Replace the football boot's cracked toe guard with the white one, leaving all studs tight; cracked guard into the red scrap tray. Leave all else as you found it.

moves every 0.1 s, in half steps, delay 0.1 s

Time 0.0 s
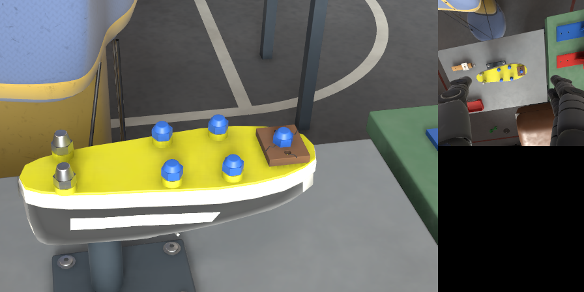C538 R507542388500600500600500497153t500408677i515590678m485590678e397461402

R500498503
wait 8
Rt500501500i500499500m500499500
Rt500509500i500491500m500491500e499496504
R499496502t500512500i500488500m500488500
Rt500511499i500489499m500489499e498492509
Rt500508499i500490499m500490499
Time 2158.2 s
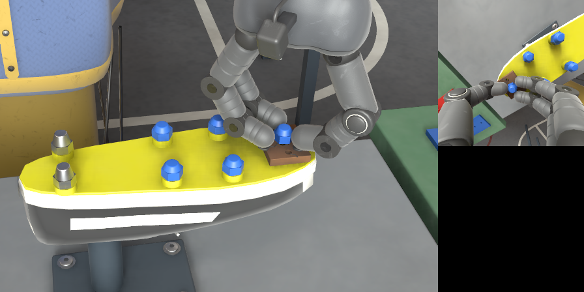C538 R521597381500600500411500545011t500483659i515516660m485516660e417463397

Rt500498500i500495500m500495500
Ri500495500m500495500
Ri500500499m500495500
Rt500501500i500499500m500498500
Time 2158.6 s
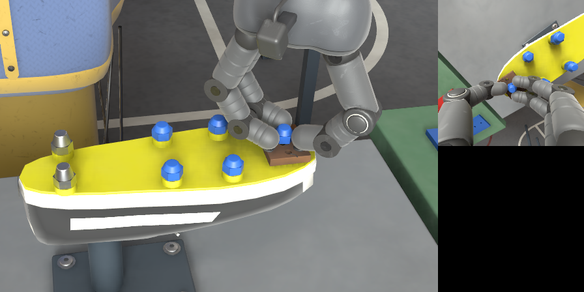C538 R520597381500600500411500545007t500482659i515511661m485510660e417463397

R502498501500498500500t500503499i500498499m500499499
R502498501500496500500t500505497i500496498m500499498
Rt500503498i500497498
Rt500500499i500500499m500501499
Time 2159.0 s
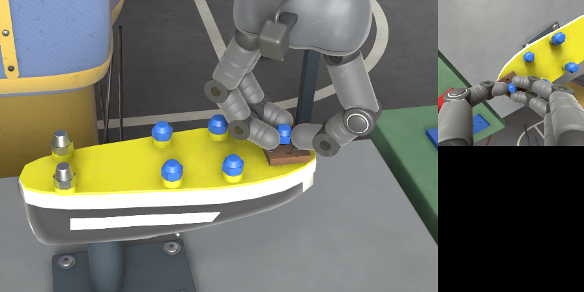C538 R521597381500600500410500543005t500484658i515511660m485511660e417463397

Rt500497500i500506500m500506500
Rt500494500i500509500m500509500
Ri500509500m500509500
hold
Ri500502500
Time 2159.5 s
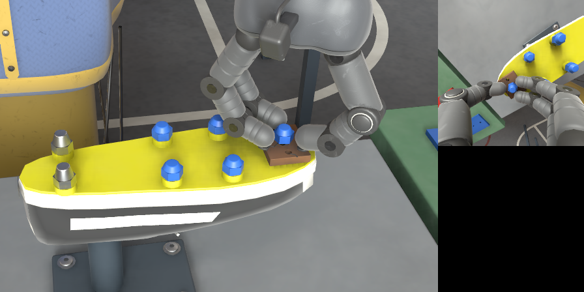C538 R521597381500600500410500543019t500478658i515520660m485519660e417463397

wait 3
Rm500499500
R499496502500502500500t500505500i500496500m500496500
Ri500495500
Ri500495500m500496500
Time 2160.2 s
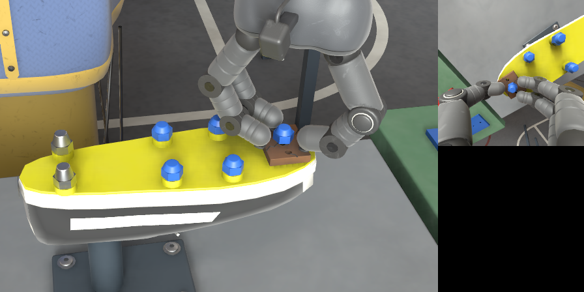C538 R521597381500600500410500544017t500480658i515519660m485519660e417463397

Rt500503500i500495500m500496500
Ri500495500m500496500
Rt500503500i500495500m500496500
Rt500498500i500495500m500496500
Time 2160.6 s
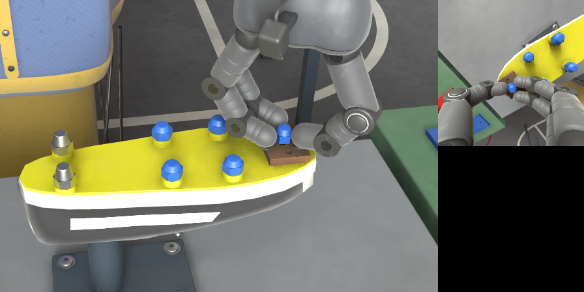C538 R521597381500600500410500544009t500483658i515514660m485515660e417463397

Ri500498500m500496500
Rt500498500i500501500m500495500
Rm500495500
R502500501500498500500t500501500i500499500m500500499
Rt500502499i500498499m500500499
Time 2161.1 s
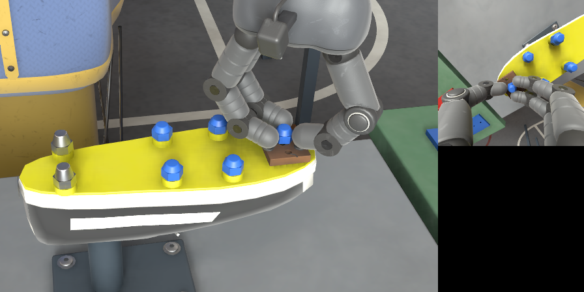C538 R520597381500600500410500543007t500482658i515512660m485510660e417463397

Rt500501500i500500499m500503500
Rt500497500i500505500m500506500
Rt500495500i500509500m500509500
R499498502t500496500i500508500m500508500
hold
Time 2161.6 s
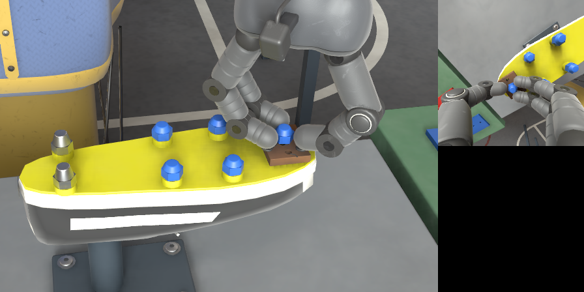C538 R521597381500600500410500543013t500480658i515516660m485516660e417463397

Rm500502500
hold
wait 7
R500498503500502500500t500505500i500496500m500496500
Ri500495500m500495500
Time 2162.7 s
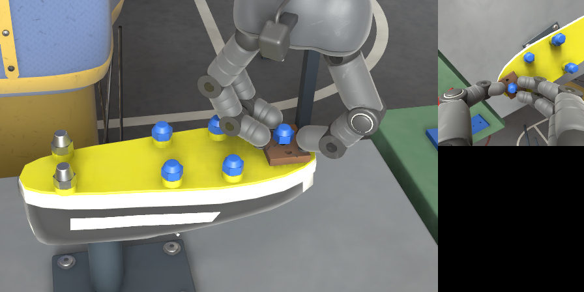C538 R521597381500600500410500543020t500478658i515521660m485521660e417463397

R500498503500502500500t500505500i500495500m500495500
Rt500503500i500495500m500495500
Rt500503500i500495500m500495500
Rt500498500i500495500m500495500
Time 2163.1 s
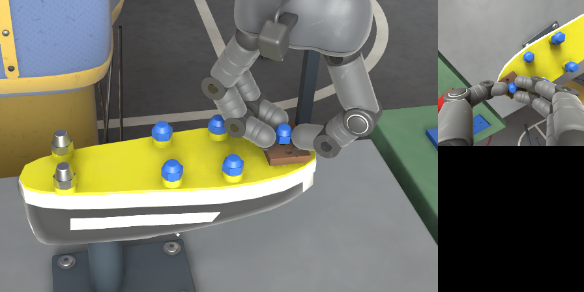C538 R521597381500600500410500545009t500484658i515515660m485515660e417463396

Ri500495500m500495500
Ri500501500m500495500
Rt500501500i500499499m500500499
R502498501500498500500t500503499i500498498m500499498
Rt500505498i500496498m500498498
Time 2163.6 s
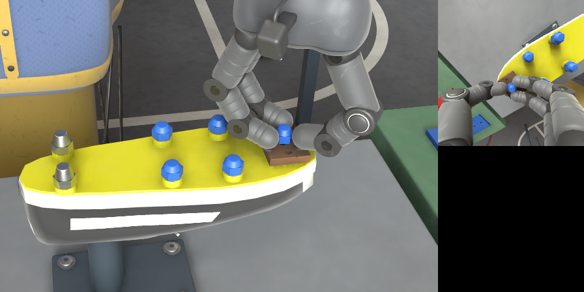C538 R520597381500600500410500544007t500483658i515512660m485511660e417463397

R499498502500498500500
Rt500501499i500500499m500500499
Rt500496500i500505500m500506500
Rt500494501i500509501m500509501
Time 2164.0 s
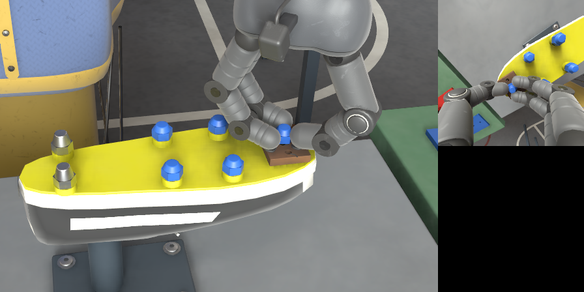C538 R521597381500600500410500543004t500484658i515511660m485511660e417463396

R500496503t500494501i500509501m500509501
hold
Rt500499500i500502500m500502500
hold
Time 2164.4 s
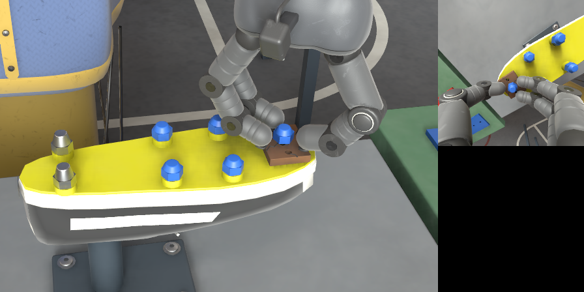C538 R521597381500600500410500543020t500478658i515521660m485521661e417463397

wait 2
R499498502
R500500500498502499500t500505501i500495500m500495500
hold
R499498502500502500500t500505500i500495500m500494500
Rt500504500i500495500m500495500
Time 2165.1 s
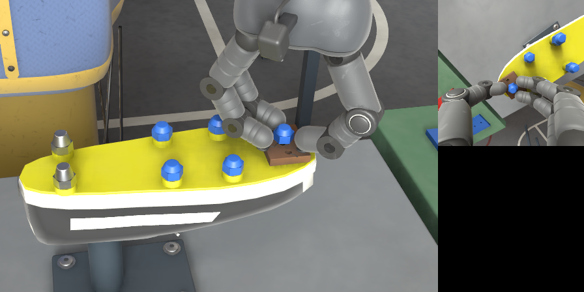C538 R521597380500600500410501544012t500482659i515517660m485517660e417463396

Ri500495500m500494500
Rt500498500i500495500m500494500
Ri500494499m500494499
Rt500500499i500499499m500498499
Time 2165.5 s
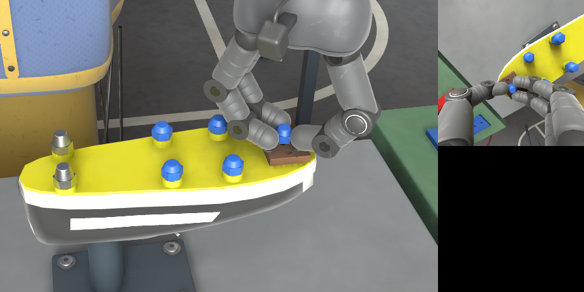C538 R521597381500600500410500544006t500484659i515512661m485513661e417463396

R502498501500498500500t500504498i500499499m500498498
Rt500506497i500498498m500497497
R502498501500498500500i500497498m500495497
Rt500503498m500496498
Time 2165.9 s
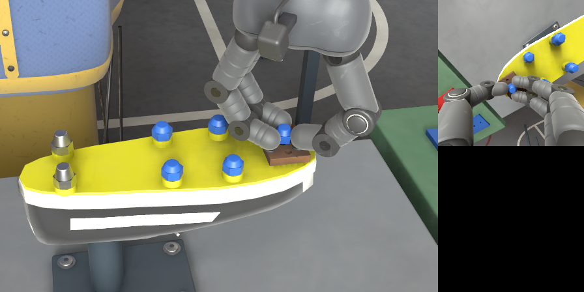C538 R521597381500600500410500544004t500485658i515511660m485512660e417463396

Rt500501500i500499500m500499500
Rt500498500i500501500m500501500
Rt500497500i500503500m500503500
Rt500496500i500504500m500504500
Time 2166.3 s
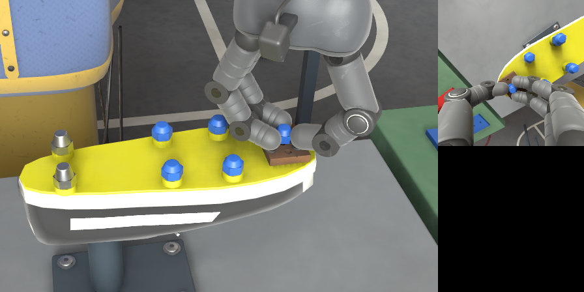C538 R521597381500600500410500543006t500484658i515511660m485513661e417463396

Rt500495500i500505500m500505500
Rt500496500i500509500m500508499
Ri500506500
Rm500503500
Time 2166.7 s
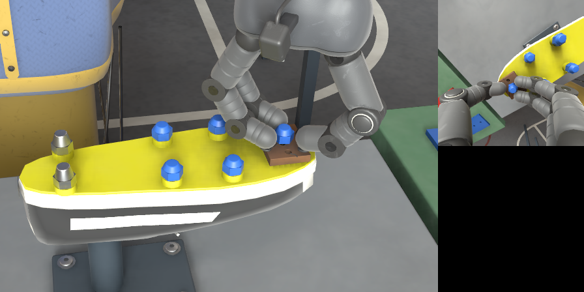C538 R521597380500600500410500543018t500479658i515518660m485519660e417463396

hold
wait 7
R498498503500502500500t500505501i500496500m500495500
Rt500506501i500495500
Rt500505500i500495500m500495500
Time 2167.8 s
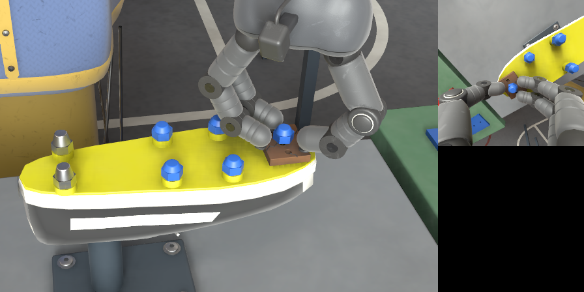C538 R521597381500600500410500544019t500479658i515520660m485520660e416463396

Rt500504500i500495500m500495500
Rt500498500i500495500m500495500
R500498503i500495500m500495500
Ri500495500m500494500
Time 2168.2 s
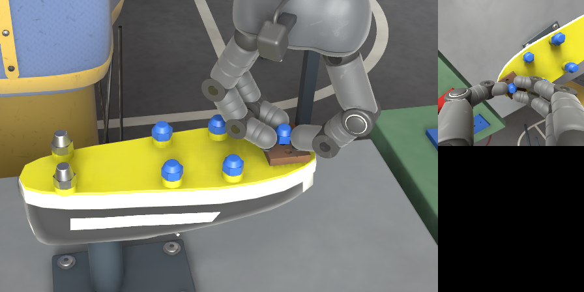C538 R520597381500600500410500544008t500483659i515513660m485514661e416463396

Ri500495500m500494500
Rt500502499i500499499m500499499
Rt500504498i500499498m500499498
R502498501500498500500t500506497i500498497m500498497
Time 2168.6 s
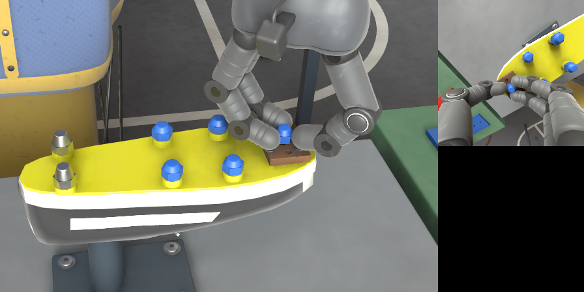C538 R520597381500600500410500544006t500482659i515510660m485510661e416464396

Rt500504498i500498498
Rt500499500i500499500m500499500
Rt500497501i500501501m500501501
Rt500496501i500502501m500502501
Rt500495500i500504500m500504500
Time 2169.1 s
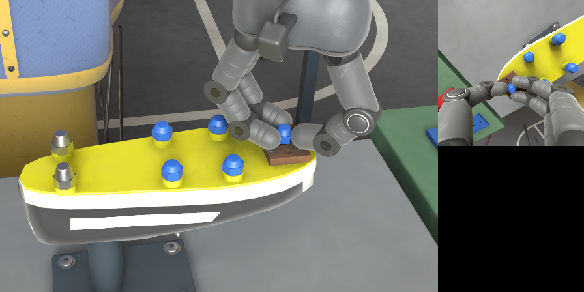C538 R520597381500600500410500543007t500482658i515511660m485511661e416463396

Rt500495500i500505500m500505500
Rt500496500i500510500m500510499
Rt500499500i500507500m500507499
Rt500501500
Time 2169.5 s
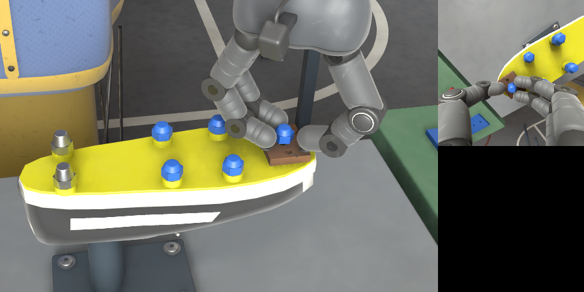C538 R520597381500600500410500543017t500477658i515516660m485517661e416463396

Rm500501500
hold
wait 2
R502498501500502500500t500504500i500496500m500496500
Rt500505500i500495500m500495500
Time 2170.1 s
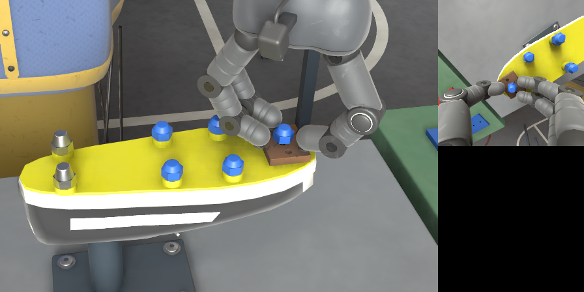C538 R520597381500600500410500543020t500478658i515521660m485521660e416463396

Ri500495500m500495500
Rt500503500i500495500m500495500
Rt500503500i500495500m500495500
R499498502t500503500i500495500m500495500
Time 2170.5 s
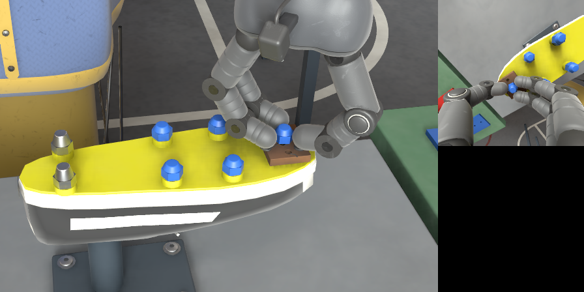C538 R521597381500600500410500544008t500484658i515514660m485514660e417464396

Rt500504500i500495500m500495500
Rt500499500i500500499m500495500
Rm500494500
Rt500502499i500498499m500498499
R500500503498498499500t500505498i500496499m500498498
Rt500504498
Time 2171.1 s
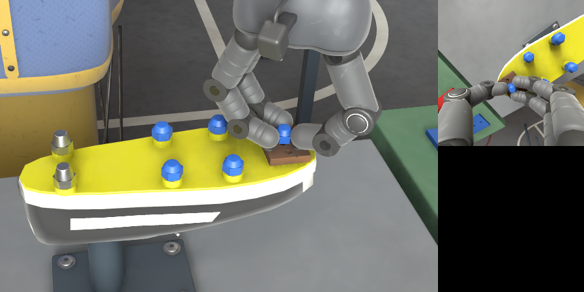C538 R521597381500600500410500544005t500484659i515512660m485511661e416464396

Rt500500499i500500499m500499500
Rt500498500i500502500m500500501
Rt500496500i500504500m500502501
R500498500t500495500i500505500m500504500
Rt500495500i500505500m500505500
Rt500496500i500506500m500511499
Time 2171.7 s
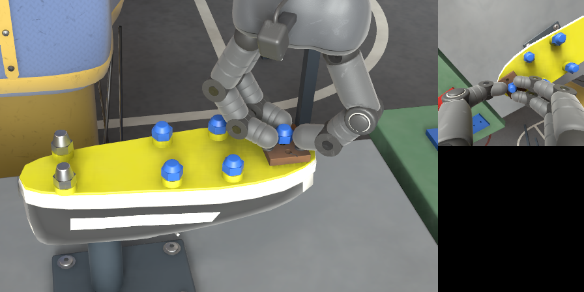C538 R521597381501600500410501543010t500481658i515514660m485512661e416463396

Rt500498500m500510499
Rm500508499
Rm500501500
Rm500498500
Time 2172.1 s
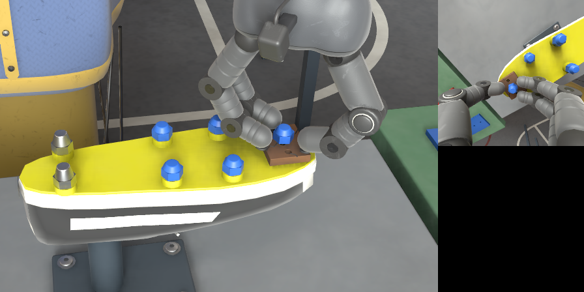C538 R521597380501600500410501543021t500477658i515520660m485522660e416463396

Rt500501500
R499498504
R499498504499504502500t500504500i500496500m500496500
Rt500505500i500495500m500495500
hold
Rt500503500i500495500m500495500
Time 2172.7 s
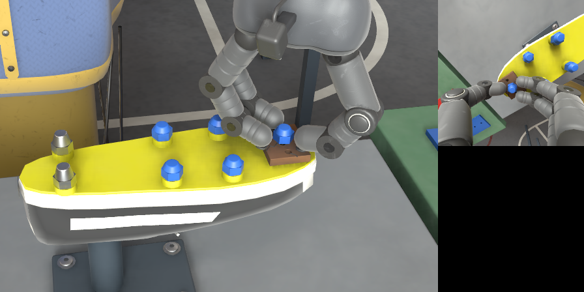C538 R520597381500600499411500545013t500482658i515517660m485518660e417463397

Rt500503500i500495500m500495500
Rt500503500i500495500
Rt500499500i500495500m500495500
Ri500501500m500495500
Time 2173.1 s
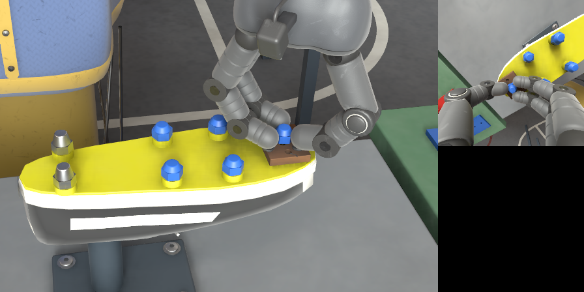C538 R521597381500600499411500545006t500484659i515512660m485513660e417463397

Ri500501500m500495500
R500498503500498500500t500501500i500499500m500500499
R500498503500496500500t500503499i500497499m500499499
Rt500504498i500496498m500499498
Rt500501499i500500499m500501499
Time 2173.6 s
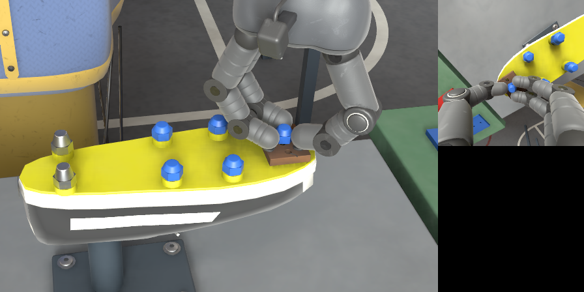C538 R520597381500600499410500543006t500483659i515511660m485511660e417463397

Rt500497500i500505500m500506500
Rt500495500i500509500m500509500
Rt500495500i500509500m500509500
Rm500505500
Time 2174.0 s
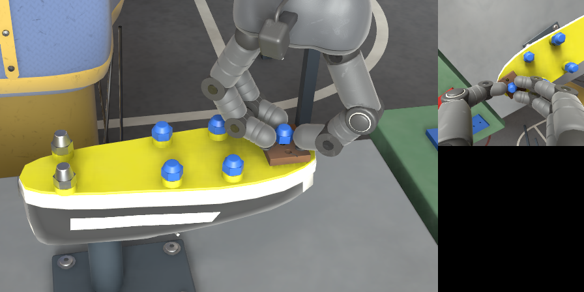C538 R521597381500600499410500543017t500480658i515518660m485518660e417463397

Ri500502500
hold
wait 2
R500498500500502500500
Rt500505500i500496500m500496500
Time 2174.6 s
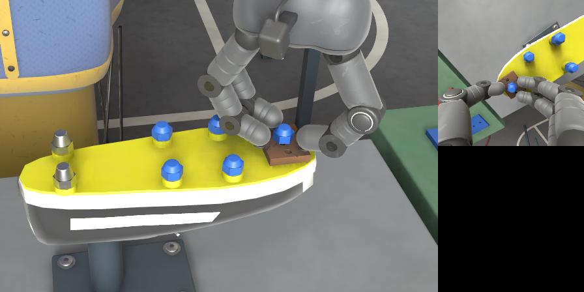C538 R521597381500600499410500544020t500478658i515520660m485520660e417463397

R500498500500502500500t500506500i500495500
R500498500500502500500i500495500m500496500
Rt500504500i500495500m500495500
R500498503i500495500
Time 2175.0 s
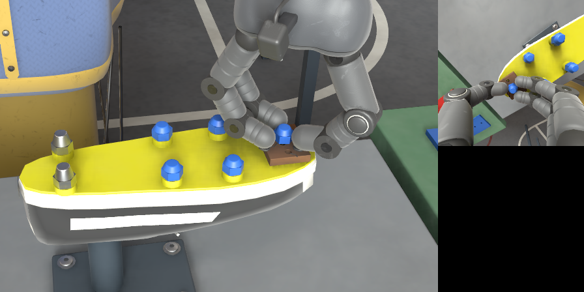C538 R521597380500600500411500545010t500483658i515516660m485516660e417464396

Rt500503500i500495500m500495500
Rt500498500i500495500m500495500
Ri500499500m500495500
Ri500501500m500494500
R500498503500498500500t500501500i500499500m500499499
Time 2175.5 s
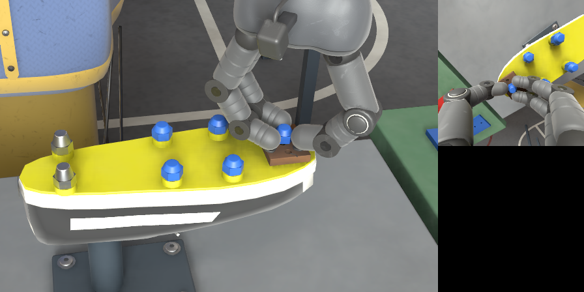C538 R520597381500600500411500545006t500483659i515511660m485512661e417464396

R502498501500496500500t500503499i500497499m500498498
Rt500504499
Rt500501499i500500499m500500499
R499498502t500496500i500506499m500505499
Rt500494501i500509500m500508500
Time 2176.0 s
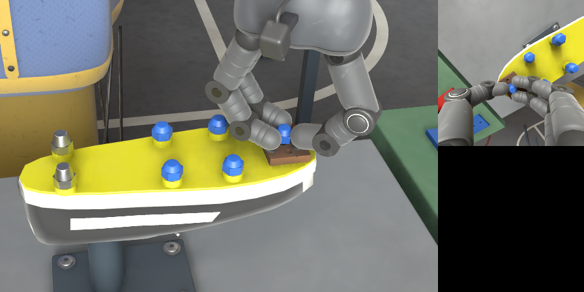C538 R521597381500600500410500543005t500485658i515511660m485512661e417463397

Rt500494500i500509500m500508500
hold
Rm500502500
hold
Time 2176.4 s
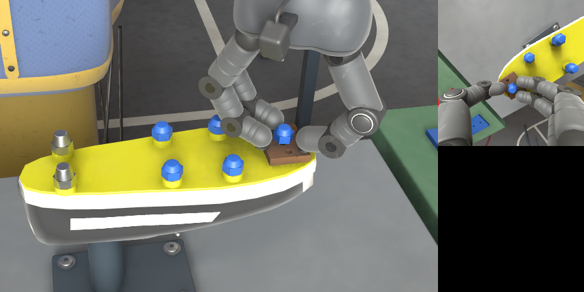C538 R521597380500600500410500543021t500478658i515521660m485521660e417463397

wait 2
R500498503
R500498503500502500500t500505501i500496500m500496500
Rt500506500i500495500m500495500
R500498503500502500500t500505500i500495500m500495500
Rt500504500i500495500m500495500
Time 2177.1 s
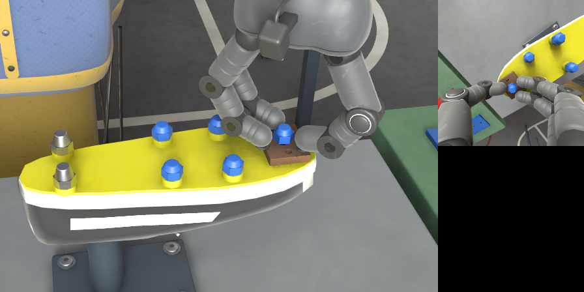C538 R521597381500600500410500544013t500482659i515517660m485517660e417464396

Ri500495500m500495500
Rt500503500i500495500m500495500
Rt500498500i500495500m500495500
Ri500501500m500494500
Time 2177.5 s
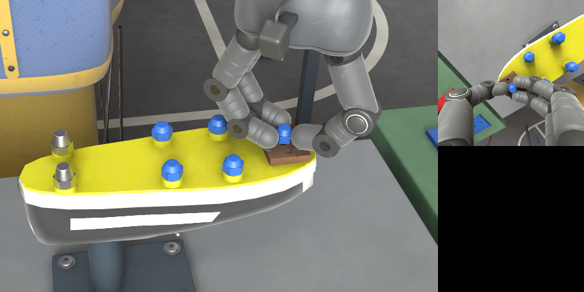C538 R521597381500600500410500544005t500485659i515512660m485512661e417464396

Rt500501499i500499499m500499499
R502498501500498500500t500504498i500498498m500498497
Rt500506497i500496498m500497497
R499498502500498500500t500503499i500497499m500497499
R499498502t500499500i500499500m500499500
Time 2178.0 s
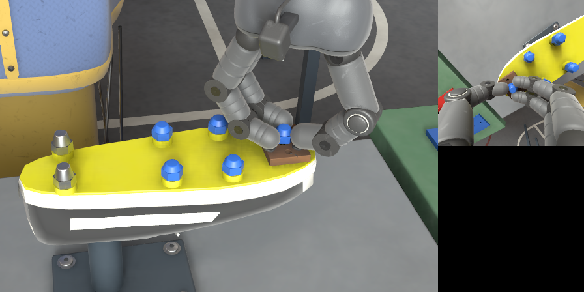C538 R521597381500600500410500544004t500485658i515512660m485511660e417464396

Rt500498501i500502501m500501501
Rt500496500i500503500m500502500
Rt500496500i500504500m500504500
Rt500495500i500505500m500505500
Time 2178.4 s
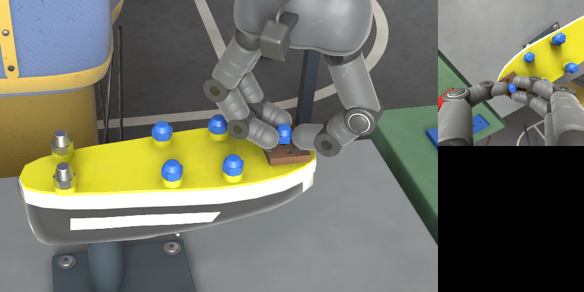C538 R521597381500600500410500543010t500481658i515514660m485513661e417464396

Rt500496500i500507500m500510500
Rt500498500i500505500m500509499
Rm500507499
Rm500501500
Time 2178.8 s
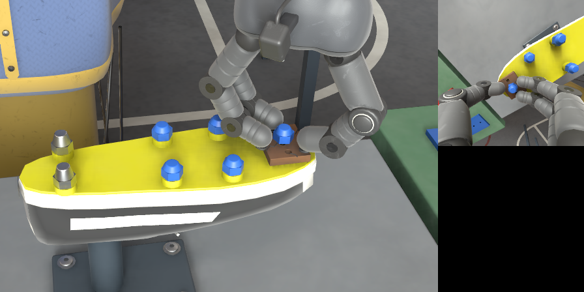C538 R521597381500600500410500543020t500478658i515520660m485522660e417464396

hold
Rm500498500
hold
R500498503500502500500t500504500i500496500m500496500
Rt500505500i500495500m500495500
R500496503500502500500i500495500m500495500
Rt500503500i500495500m500495500
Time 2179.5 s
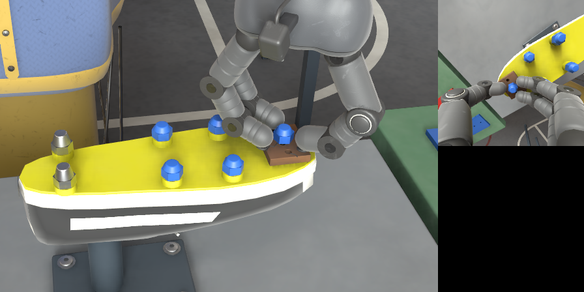C538 R521597381500600500410500544013t500482658i515517660m485518660e417464396

R499498502t500503500i500495500m500495500
Rt500503500i500495500m500495500
Rt500504500i500495500m500495500
Rt500498500i500500499m500495500
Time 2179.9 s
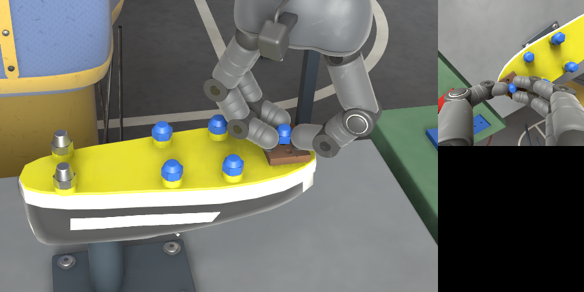C538 R521597381500600500410500544004t500485659i515511661m485512661e417464396

Rm500494500
R500498503500498500500t500501499i500498499m500499499
Rt500505498i500496499m500498498
R502498501500498500500i500495499m500498497
Rt500502499i500499499m500500498
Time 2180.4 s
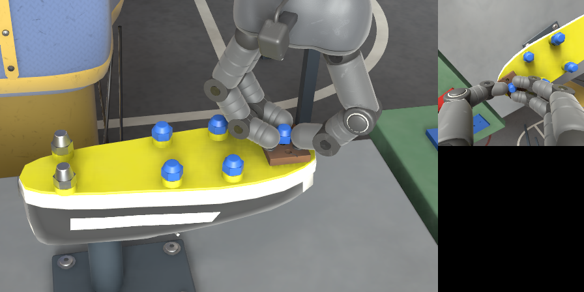C538 R521597381500600500410500544004t500485658i515511660m485511661e417464396

Rt500497500i500505500m500506500
Rt500493500i500509500m500509500
Rt500493500i500509500m500509500
Ri500507500
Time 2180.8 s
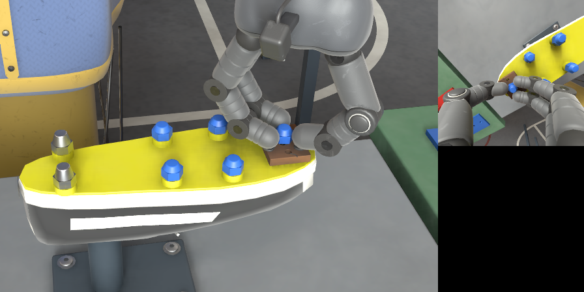C538 R521597381500600500410500543011t500482658i515515660m485516660e417464396

Rt500499500i500503500m500502500
hold
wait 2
R499498502
R498500503498502499500t500505500i500496500m500496500
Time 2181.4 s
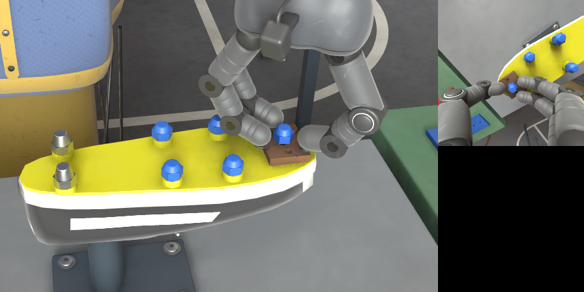C538 R521597381500600500410500543020t500478658i515521660m485521660e417464396

R498500503498504499500t500506500i500495500m500495500
R499498502i500495500m500495500
Rt500503500i500495500m500495500
Rt500498500i500495500m500495500
